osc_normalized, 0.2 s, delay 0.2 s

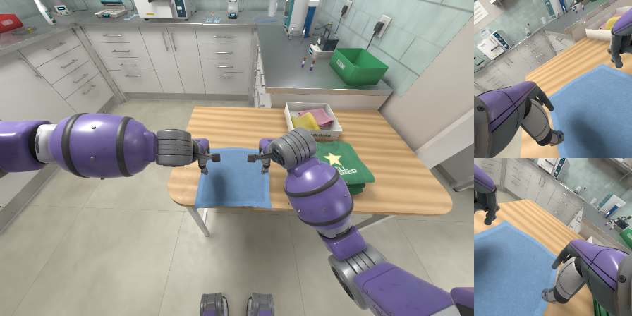R 482 -88 873, 0 5 -100, 100 3 0, 29, tips 15 17 124, 15 77 125, 7 44 74, -10 40 66. L 480 103 874, 0 -5 -100, -100 0 0, 29, tips 14 -17 124, 15 -77 125, 7 -44 74, -10 -40 66. Base. Head 0 52. Camera 160 0 1311, 62 0 -78, 0 -100 0

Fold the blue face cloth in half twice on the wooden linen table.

[0.000, 0.000, -0.031, 0.000, 0.000, 0.000, 0.40, 0.000, 0.000, 0.000, 0.000, 0.000, 0.000, 0.000, 0.000, 0.000, 0.000, 0.000, 0.000, 0.000, 0.000, -0.031, 0.000, 0.000, 0.000, 0.39, 0.000, 0.000, 0.000, 0.000, 0.000, 0.000, 0.000, 0.000, 0.000, 0.000, 0.000, 0.000, 0.000, 0.000, 0.000, 0.000, 0.000]
